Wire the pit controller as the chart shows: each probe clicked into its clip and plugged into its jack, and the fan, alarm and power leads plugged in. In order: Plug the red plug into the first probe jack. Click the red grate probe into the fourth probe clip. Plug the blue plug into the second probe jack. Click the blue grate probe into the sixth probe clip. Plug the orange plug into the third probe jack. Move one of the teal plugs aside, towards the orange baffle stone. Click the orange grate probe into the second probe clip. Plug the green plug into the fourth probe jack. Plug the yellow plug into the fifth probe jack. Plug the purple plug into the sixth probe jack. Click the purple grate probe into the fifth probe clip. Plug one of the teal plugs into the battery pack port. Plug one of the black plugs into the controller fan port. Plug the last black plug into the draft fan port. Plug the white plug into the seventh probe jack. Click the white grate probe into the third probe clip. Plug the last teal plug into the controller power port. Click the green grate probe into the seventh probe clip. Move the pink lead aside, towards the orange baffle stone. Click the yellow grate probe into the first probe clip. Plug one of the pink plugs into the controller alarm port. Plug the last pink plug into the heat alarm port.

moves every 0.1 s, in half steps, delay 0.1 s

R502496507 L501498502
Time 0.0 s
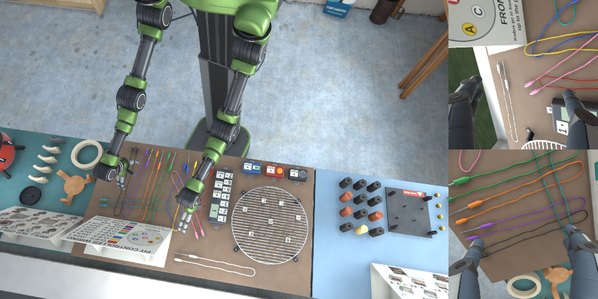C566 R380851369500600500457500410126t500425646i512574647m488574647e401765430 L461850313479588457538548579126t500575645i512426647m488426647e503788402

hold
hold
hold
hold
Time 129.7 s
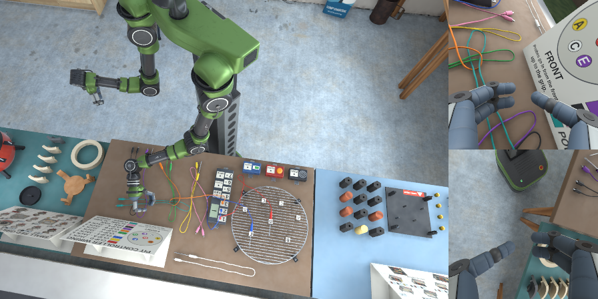C566 R328844479516597481524477406023t500480630i512520631m488519630e405811482 L406868329545569444449468420022t500520630i512481631m488481631e469808396

L458506518515492522500
L422510530525486539500
L397516540534480552500
L376516547541474558500
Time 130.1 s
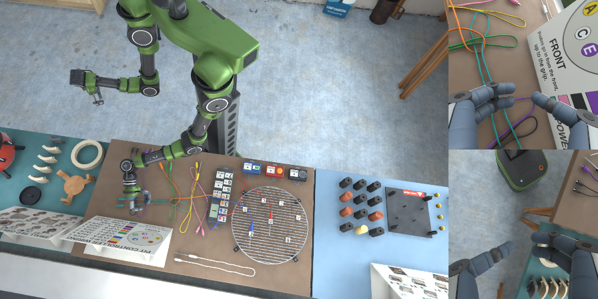C566 R328844478516597481524477406023t500480630i512520631m488519630e405811482 L398869332537579452457469415022t500520630i512481631m488481631e466807395

L370518549545470559500
L372516550548466556500
L380514548547466551500
L405508540539470541500
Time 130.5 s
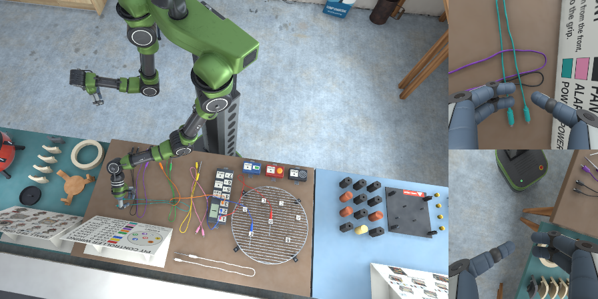C566 R327844478516597481524477406023t500480630i512520631m488519630e405811482 L379873339518595474478478405022t500520630i512481631m488481631e454802392

L430504530529478530500
L461500517518486517500
L483500508510494509500
L495498503
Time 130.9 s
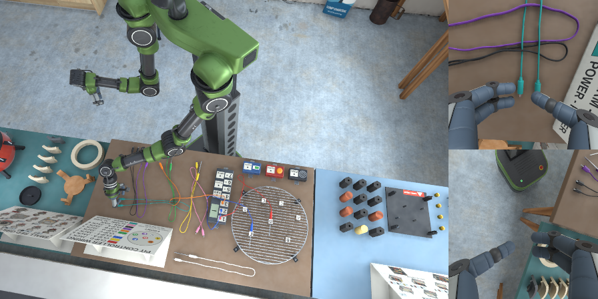C566 R327844479516597481524477406023t500480630i512520631m488519630e405811482 L364874345501600494495494400022t500520630i512481631m488481631e446797389

L502500500501500502500
L502498500
hold
L504502501
L504510501500498500500
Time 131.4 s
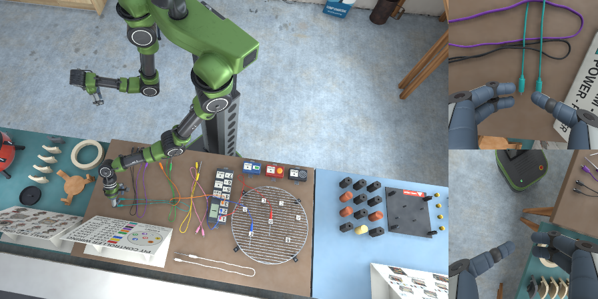C566 R328844479516597481524477406023t500480630i512520631m488519630e405811482 L364874346500600495496495400022t500520630i512481631m488481631e445797389

L506520501
L506528500500496500500
L506536500
L504540499500496502500
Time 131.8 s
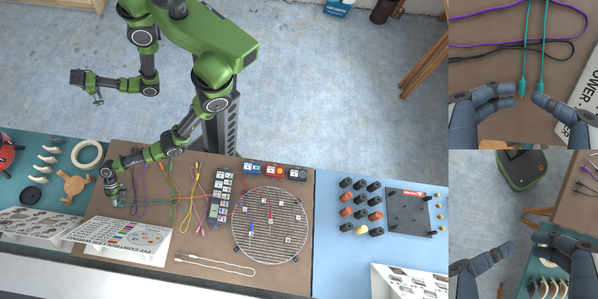C566 R328844479516597481524477406023t500480630i512520631m488519630e405811482 L364877346500600495497495400022t500520630i512481631m488481631e444796389

L504538501
L504534501
L506528501
L504520501
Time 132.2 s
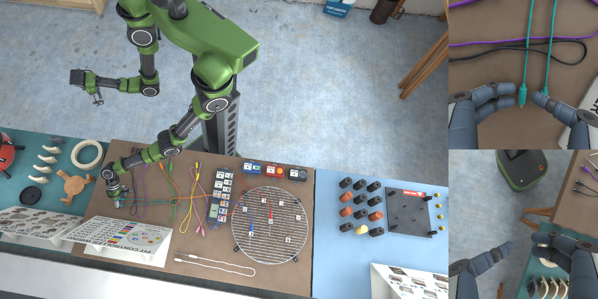C566 R327844478516597481524477406023t500480630i512520631m488519630e405811482 L364884346500600495499495400022t500520630i512481631m488481631e442794388

L504512499
L504508501
Lt500501500
hold
